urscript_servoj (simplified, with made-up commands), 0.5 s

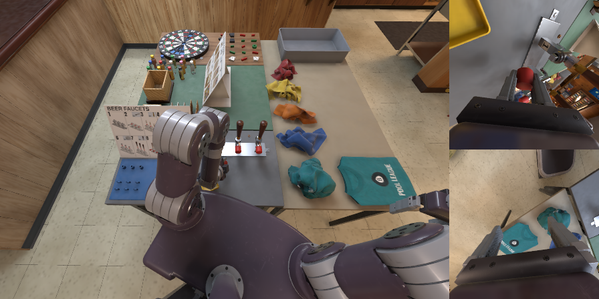R joints 43 23 0 116 0 41 -43, 323 -433 359, 0 0 -100, 0 100 0, 94. L joints 2 36 84 83 1 -68 -65, 365 199 86, 71 3 -70, 62 44 65, 32. Torso joints 918. Base. Head 25 60. Camera 2 27 921, 45 21 -87, 42 -91 0
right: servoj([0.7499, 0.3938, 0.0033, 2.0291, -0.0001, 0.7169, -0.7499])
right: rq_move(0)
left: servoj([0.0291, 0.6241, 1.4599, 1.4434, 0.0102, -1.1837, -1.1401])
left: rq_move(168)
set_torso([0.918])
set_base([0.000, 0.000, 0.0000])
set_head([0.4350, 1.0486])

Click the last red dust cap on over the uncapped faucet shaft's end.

right: servoj([0.7498, 0.3912, -0.0036, 2.0304, -0.0004, 0.7246, -0.7494])
left: servoj([0.1107, 0.8002, 1.4550, 1.3363, 0.0290, -1.4301, -2.0869])
left: rq_move(182)
set_torso([0.916])
set_base([0.000, 0.000, 0.0001])
